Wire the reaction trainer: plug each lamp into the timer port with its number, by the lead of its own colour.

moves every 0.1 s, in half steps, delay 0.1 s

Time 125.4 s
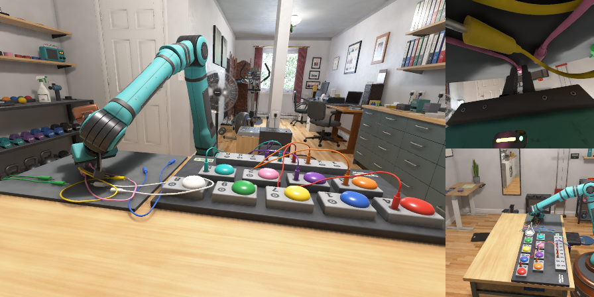C517 R392567416443562554431500427010

R544422499490484490500
R574408496485472482500
R602406493479460475500
R626420492477450465500
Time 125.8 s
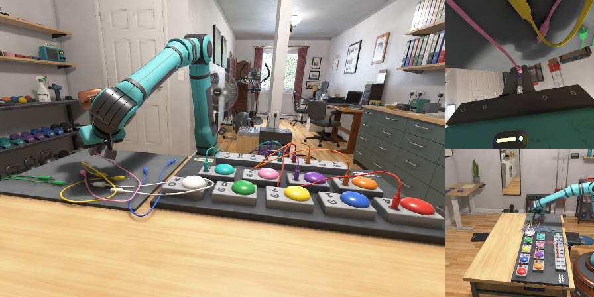C517 R403553415442570542442500418010

R640436492477442457500
R646452490478438451500
R648460487482434445500
R648462487486430440500
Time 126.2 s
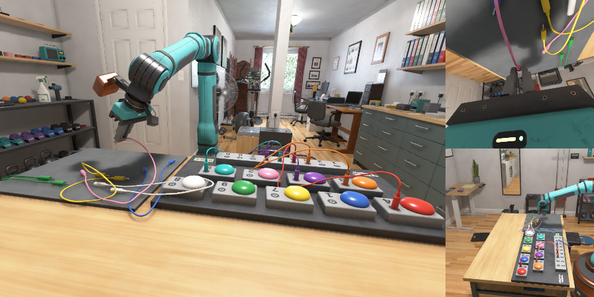C517 R426544413453587513474501404010

R648464489492428438500
R646464490498426438500
R646464490506426438500
R646464490512426438500
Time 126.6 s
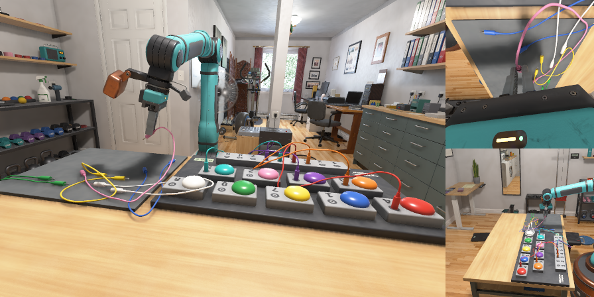C517 R451538411484599498516501401010

R646464490520428437500
R646466486526428441500
R645466480530430445500
R645468470535432451500
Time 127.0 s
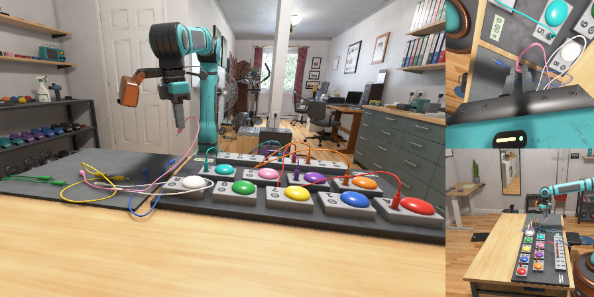C517 R475532408516598512556501417010

R643470460537436457500
R636478442539440463500
R628492424537446469500
R611528413535452475500
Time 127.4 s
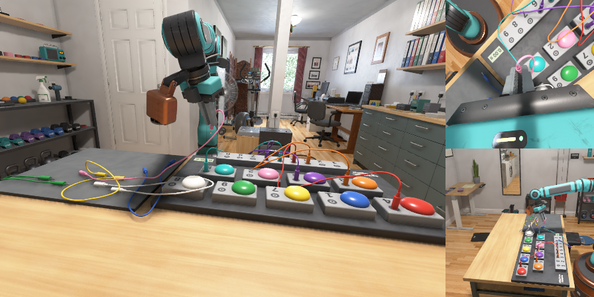C517 R498528400527588539582500443010

R591564413529462481500
R564594432522476489500
R543600455510488494500
R521582479
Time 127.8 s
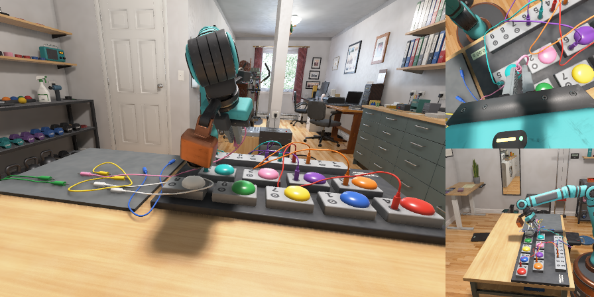C517 R511541387525579556591501458010

R510558492
R504532498
hold
hold
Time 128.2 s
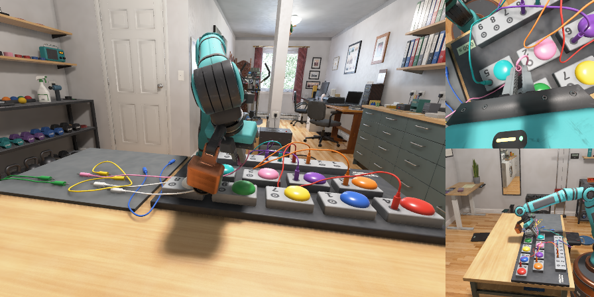C517 R513549385526579556591500459010

hold
R498496502
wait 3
R496496504
hold
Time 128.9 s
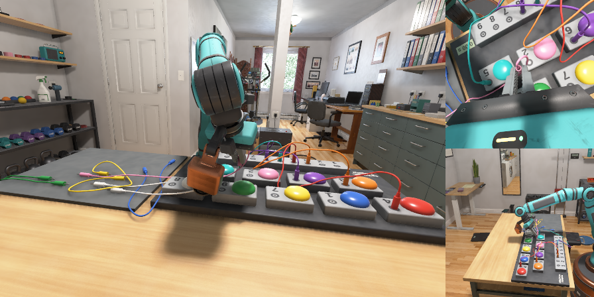C517 R513549385526579556591500459010

hold
hold
hold
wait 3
R514500504
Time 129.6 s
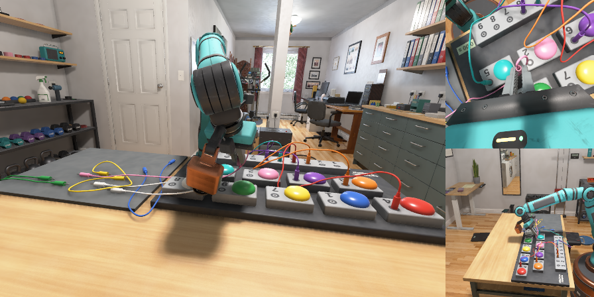C517 R513549385526579556591500459010

R528504505
R540506507
R540508507
R528512505
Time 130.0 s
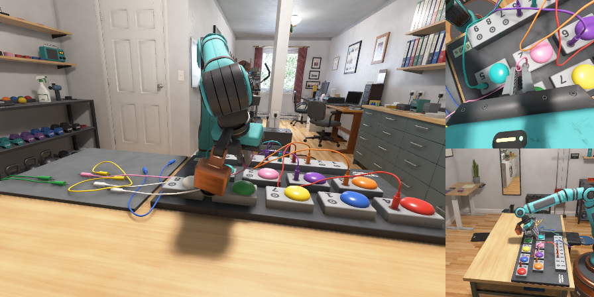C517 R518550386525579556591500459010

R514516504
R504516502
R500512502
R498508502
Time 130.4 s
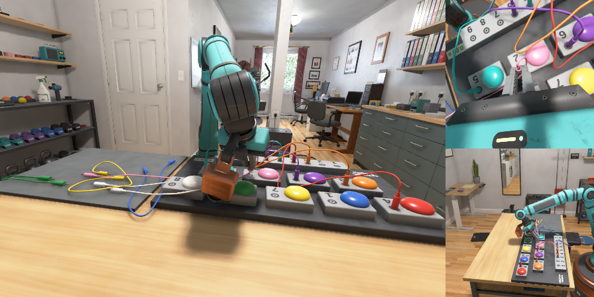C517 R520554386526579556591500459010

R498504502
R498502502
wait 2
R500498502
R498496504
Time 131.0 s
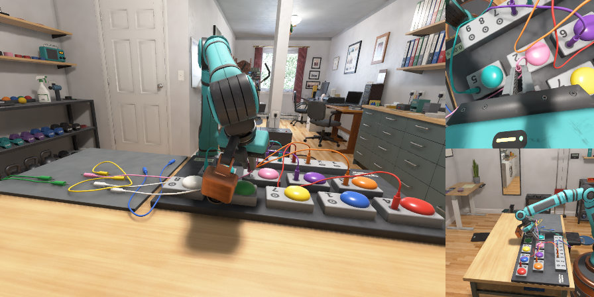C517 R520554386526579556591500459010

R488496512
R477496525
R469496533
R469496535
R481492521
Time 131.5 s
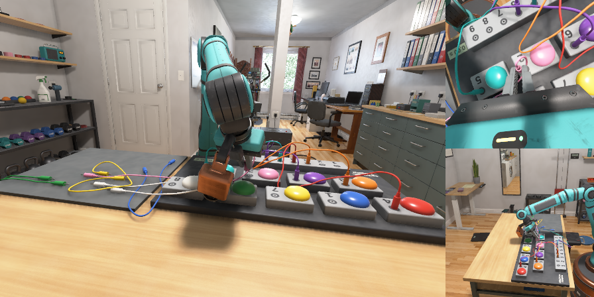C517 R517554390526579556591500458010

R494484504
R505478480
R507474464
R493478466
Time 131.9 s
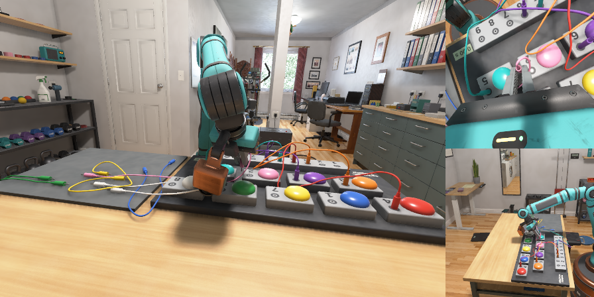C517 R516552390525579556591500459010

R477480479
R476488493
R484492498
hold
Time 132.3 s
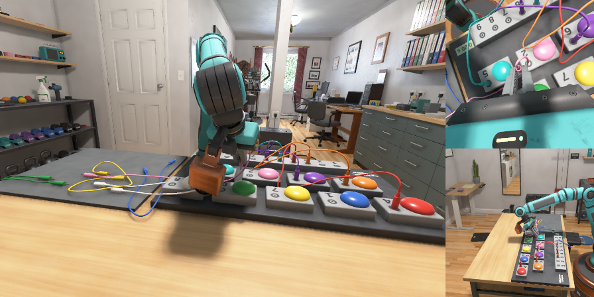C517 R513549385526579556591500458010

hold
hold
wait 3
R506492504502500500500
R514486506
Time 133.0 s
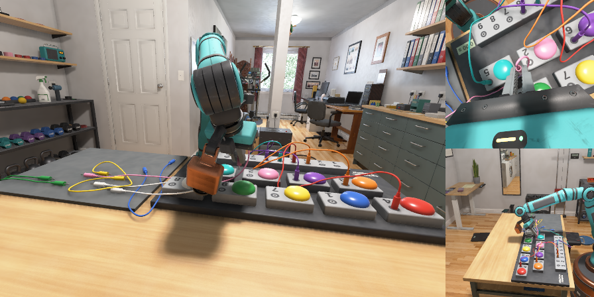C517 R513549385526579556591500459010

R528480509
R538478511502500498500
R540484511
R536494509
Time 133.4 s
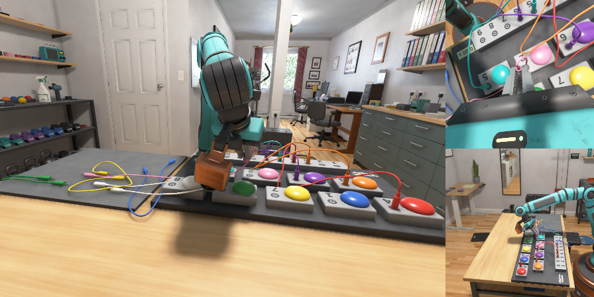C517 R518546387526578557591500459010

R524512505
R510526504
R500534504
R494530506
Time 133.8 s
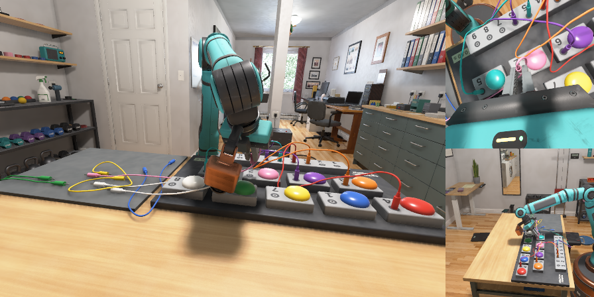C517 R521550387526578557591500459010

R494522506
R494514506
R496512504
R498512504
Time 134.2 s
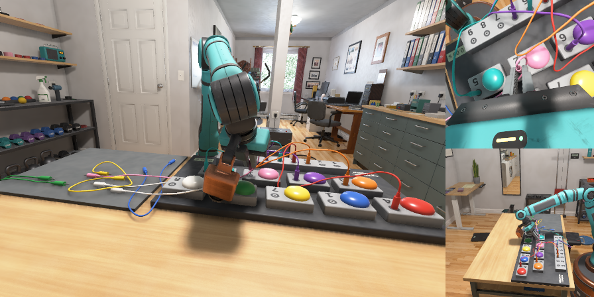C517 R521554388526578557591500459010

R498512502
R500512502
hold
hold
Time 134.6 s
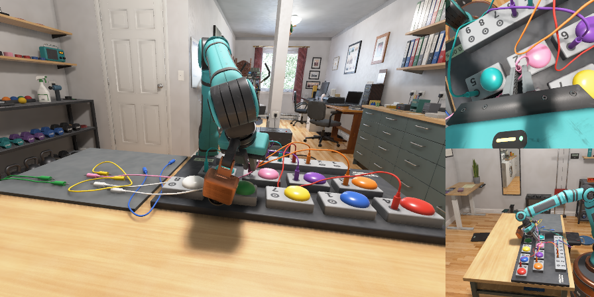C517 R521556388526578557591500459010

hold
hold
R500506502
R500514504
R500520504
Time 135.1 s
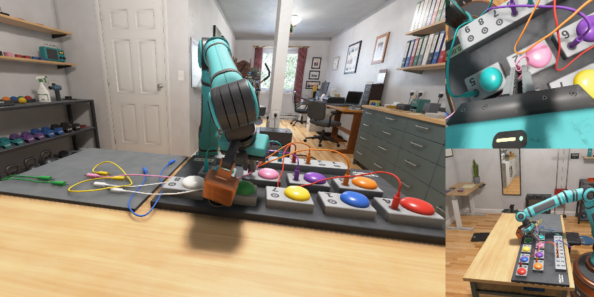C517 R521556388526578557591500459010

R500524504
R500524504
R500522504
hold
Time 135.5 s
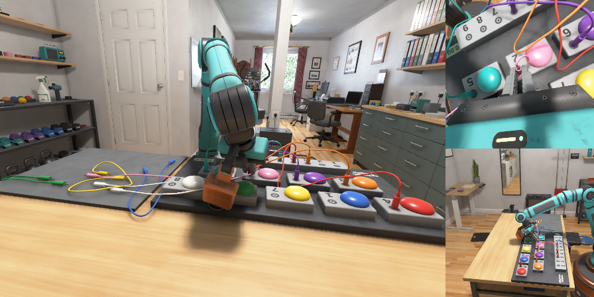C517 R521558388527577558591500459011

R500520504498500502500
hold
hold
R500508504
R500500502496500502510
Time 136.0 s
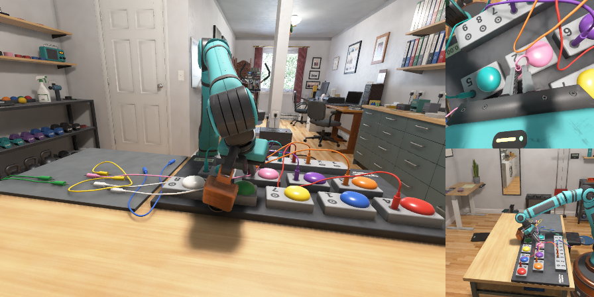C517 R521559388527577558591500459010

R500498502496500502506
hold
R498492504
R498490504
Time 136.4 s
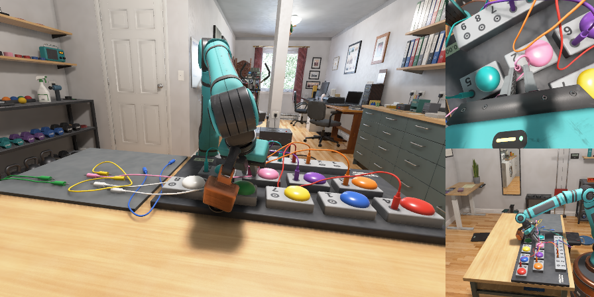C517 R521559388526578558591500459016

R500472508
R502454512
R504450514
R504462514
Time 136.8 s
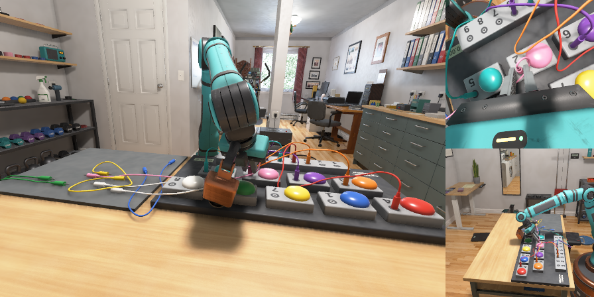C517 R521554389526578557591500459016

hold
hold
hold
R500498502500500500483
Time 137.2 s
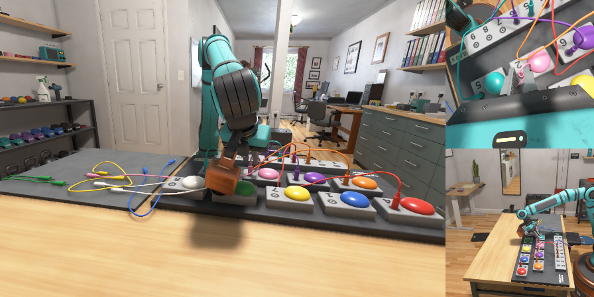C517 R522551390526578557591500459016

hold
hold
hold
R498500502
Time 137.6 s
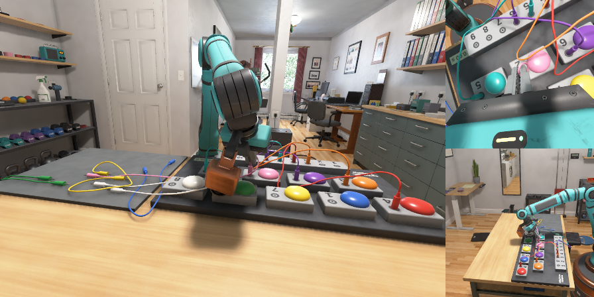C517 R522551390526578557591500459005

R500506502
R500514504
R500522504
R500530504
R500536506
R500536506
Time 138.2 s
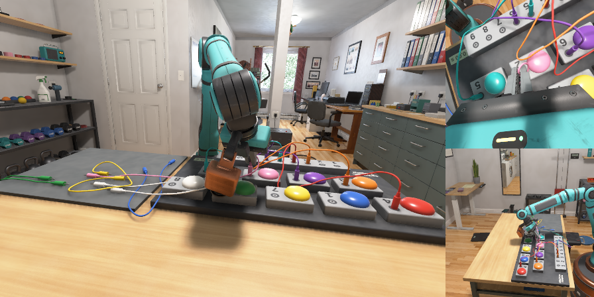C517 R522553390526577558591500459007

R500530506
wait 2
R500512504
R500498502
R500496502
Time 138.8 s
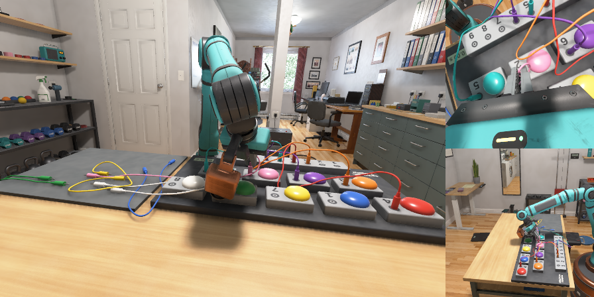C517 R522553390526577558591500459006

hold
hold
R500496502500500500518
hold
